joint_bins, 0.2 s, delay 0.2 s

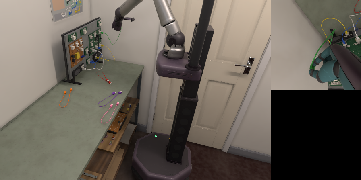R joints 19 33 -12 96 -64 25 -72, 525 -409 1227, 25 -97 -8, 15 12 -98, 0, tips 17 34 125, 18 54 126, 6 45 62, -10 43 56, -22 42 50. Torso joints 867. Base. Camera 120 1258 1667, 11 -84 -53, -98 -17 7

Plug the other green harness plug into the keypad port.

113 141 114 129 98 139 149 0 128 128 128 128 128 128 128 128 128 128 128 128 128 128 128 128 128 128 128
